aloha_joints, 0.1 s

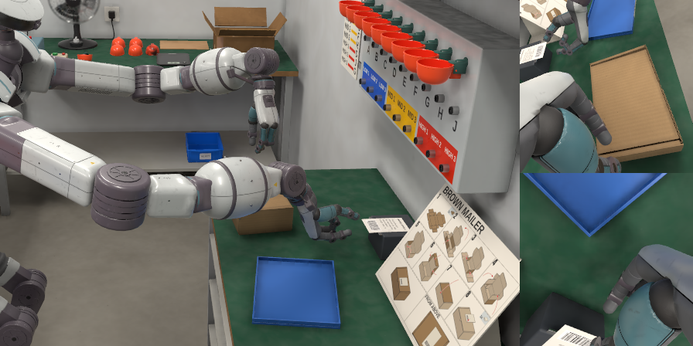R joints 108 41 -86 73 71 -40 -145, 1036 -260 81, 97 17 -19, -22 20 -95, 20, tips 22 30 153, 23 87 155, 9 54 93. L joints 102 28 -54 77 81 -93 -23, 827 96 171, -17 19 -97, -36 90 24, 8, tips 22 -38 153, 24 -78 155, 8 -54 93. Torso joints 383. Base. Camera 543 -1820 952, 14 90 -41, 99 -14 4
[1.788, 0.482, -0.941, 1.347, 1.414, -1.619, -0.407, 0.07, 0.022, -0.038, 0.153, 0.024, -0.078, 0.155, 0.008, -0.054, 0.093, 1.884, 0.724, -1.499, 1.279, 1.240, -0.700, -2.524, 0.17, 0.022, 0.030, 0.153, 0.023, 0.087, 0.155, 0.009, 0.054, 0.093, 0.383, 0.000, 0.000, 0.000]

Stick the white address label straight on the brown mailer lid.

[1.788, 0.482, -0.941, 1.346, 1.414, -1.619, -0.407, 0.07, 0.021, -0.038, 0.153, 0.023, -0.078, 0.155, 0.008, -0.054, 0.093, 1.878, 0.678, -1.483, 1.173, 1.300, -0.692, -2.616, 0.13, 0.022, 0.032, 0.153, 0.023, 0.084, 0.155, 0.009, 0.055, 0.093, 0.383, 0.000, 0.000, 0.000]
